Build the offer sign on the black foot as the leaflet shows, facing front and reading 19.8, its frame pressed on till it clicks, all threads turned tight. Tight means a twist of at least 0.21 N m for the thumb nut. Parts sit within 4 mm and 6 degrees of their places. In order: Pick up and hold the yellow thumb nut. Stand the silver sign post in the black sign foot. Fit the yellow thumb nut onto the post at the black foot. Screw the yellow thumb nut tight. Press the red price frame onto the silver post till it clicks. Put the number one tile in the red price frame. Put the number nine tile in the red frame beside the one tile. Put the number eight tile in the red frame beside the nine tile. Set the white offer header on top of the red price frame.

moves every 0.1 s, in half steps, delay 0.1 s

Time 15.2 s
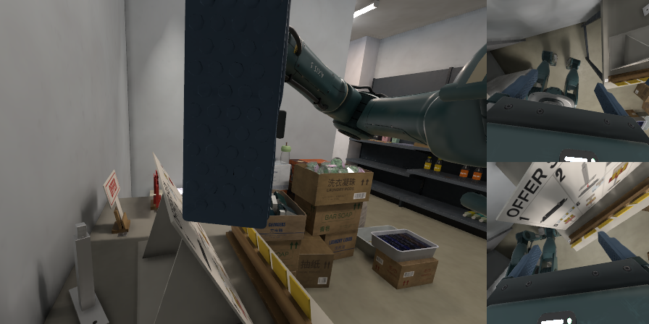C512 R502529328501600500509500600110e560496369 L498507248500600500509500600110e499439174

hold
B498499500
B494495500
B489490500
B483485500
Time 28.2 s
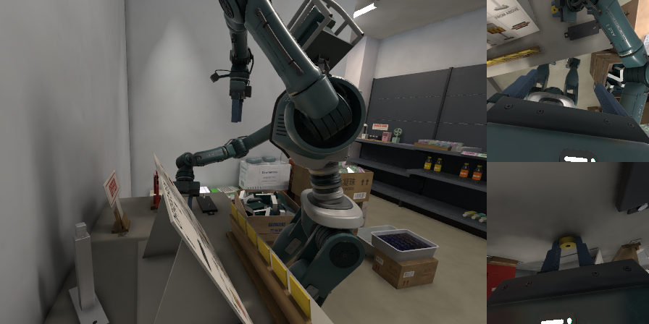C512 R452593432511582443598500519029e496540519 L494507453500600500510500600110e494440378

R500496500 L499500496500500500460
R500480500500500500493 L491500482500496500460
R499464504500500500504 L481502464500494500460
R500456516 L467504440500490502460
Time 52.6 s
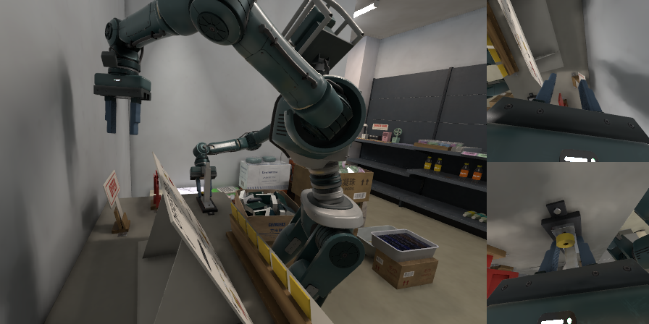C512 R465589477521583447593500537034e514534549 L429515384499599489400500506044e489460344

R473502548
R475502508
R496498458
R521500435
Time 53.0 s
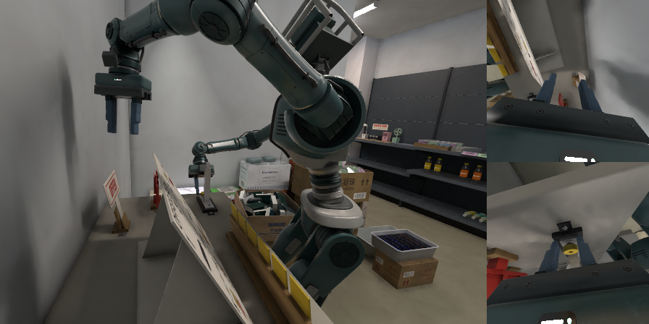C512 R461589485520582447593500536034e513533550 L429515384499599489400500506044e489460344

R527498452
R522498490
R505500538
R481500565
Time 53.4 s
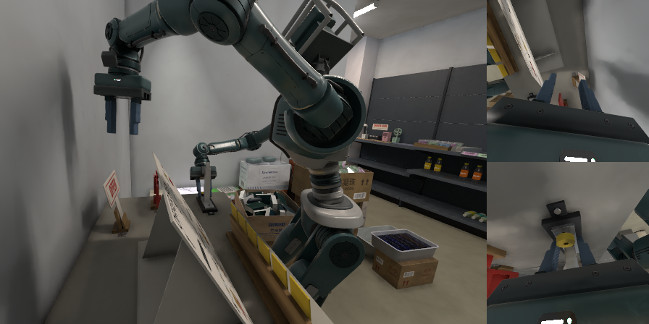C512 R465589477521583448593500537034e514534549 L429515384499599489400500506044e489460344

R473502550
R475502508
R494500458
R519498435
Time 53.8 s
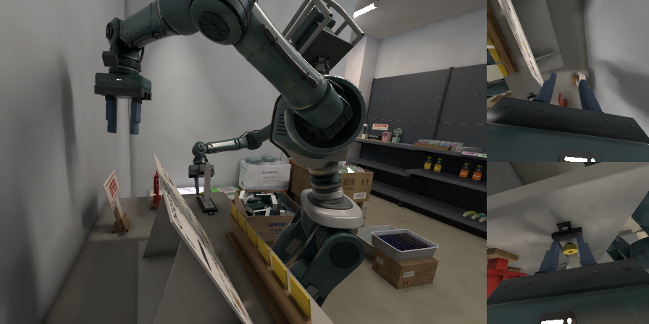C512 R461589485521582447593500536034e513533550 L429515384499599489400500506044e489460344

R527498452
R524498490
R505500538
R481500565
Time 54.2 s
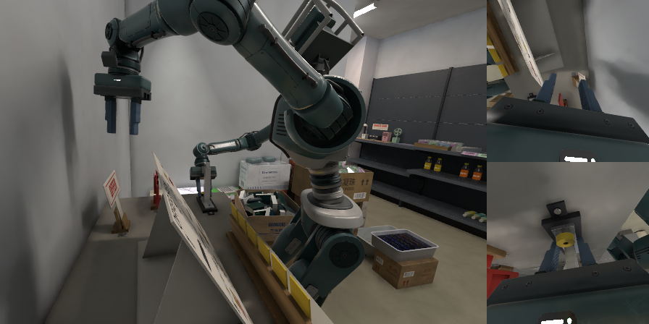C512 R465589477521583448593500537034e514534549 L429515384499599489400500506044e489460344

R473502550
R475502508
R494500460
R519500435
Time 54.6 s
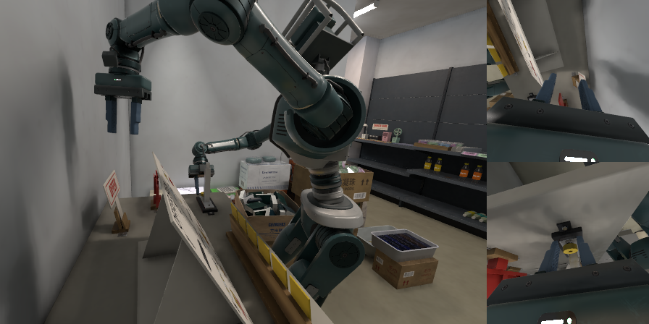C512 R460589485521582447593500536034e513533549 L429515384499599489400500506044e489460344

R527498450
R524498490
R506500540
R481500565
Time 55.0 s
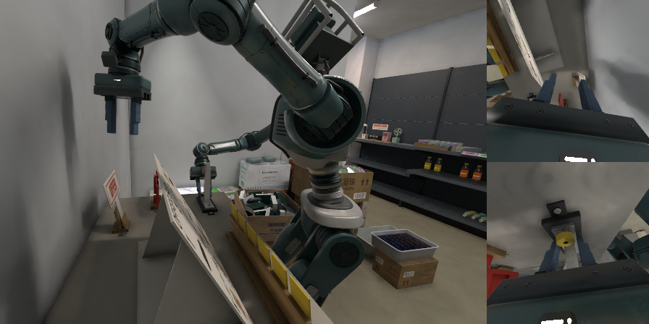C512 R464589476521583448593500537034e514534549 L429515384499599489400500506044e489460344

R473502550
R475502508
R494500458
R519500435
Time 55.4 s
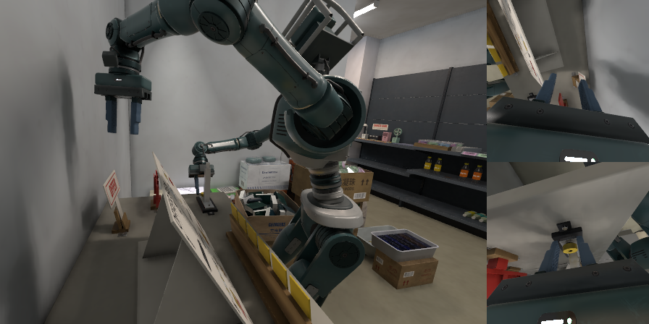C512 R461589485520582447593500536034e513533550 L429515384499599489400500506044e489460344

R527498452
R524498490
R505502538
R481500565
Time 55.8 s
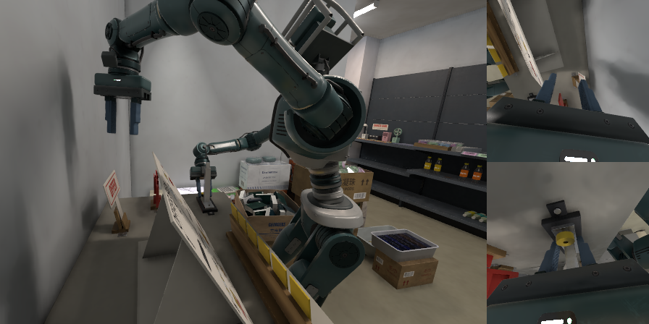C512 R465589477521583448593500537034e514534549 L429516384499599489400500506044e489460344

R473502550
R475500508
R494498460
R519500435
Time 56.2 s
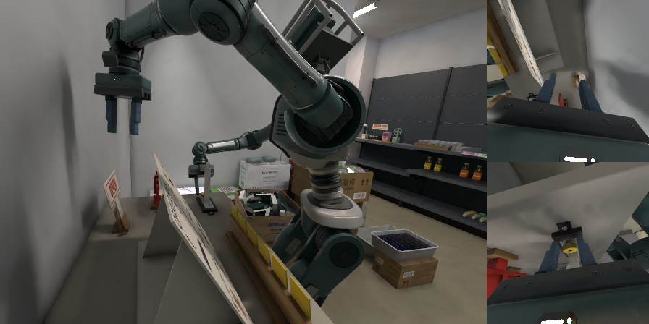C512 R460589485521582447593500536034e514533549 L429515384499599489400500506044e489460344

R527500452
R524500490
R506500540
R481500565
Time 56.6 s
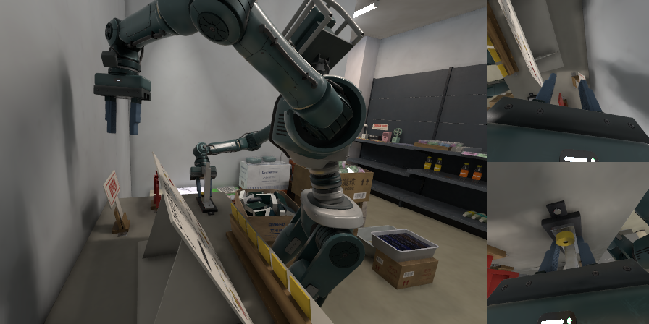C512 R465589477521583448593500537034e514534549 L429516384499599489400500506044e489460344

R473502550
R475500508
R494498458
R519500435
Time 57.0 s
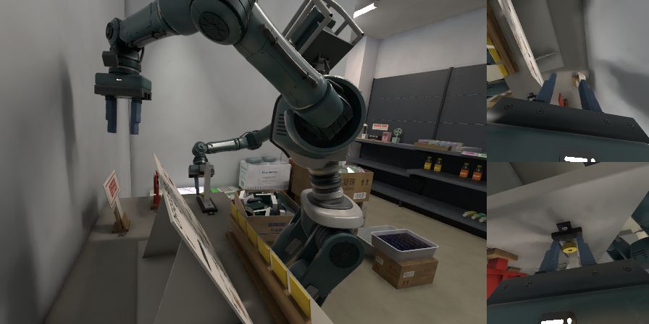C512 R460589485521582447593500536034e514533549 L429515384499599489400500506044e489460344

R527500452
R526500489
R505502538
R481500565
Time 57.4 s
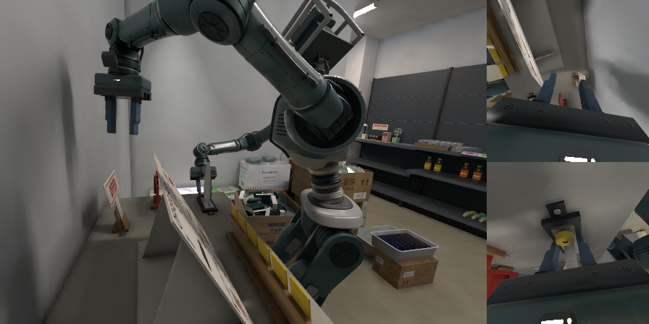C512 R465589477520583447593500537035e514534549 L429516384499599489400500506044e489460344

R470500553
R472500513
R494498460
R521500435
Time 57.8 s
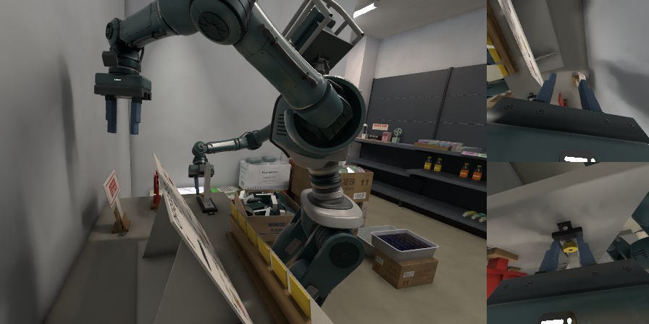C512 R461589485520582447593500536034e514533549 L429515384499599489400500506044e489460344

R534498438
R527500483
R505502538
R480500567
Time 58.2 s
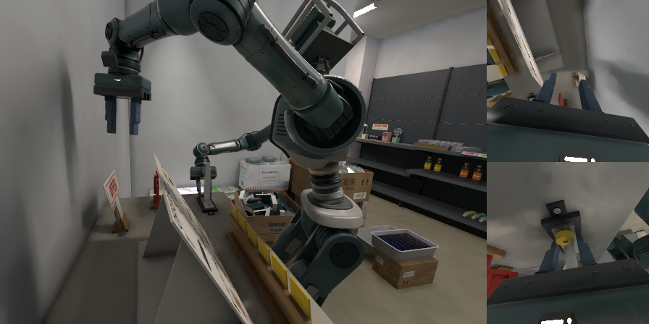C512 R465589477521583448593500537034e514535549 L429516383499599489400500506044e489460344

R466504562
R471500517
R495498462
R521500435e488504486
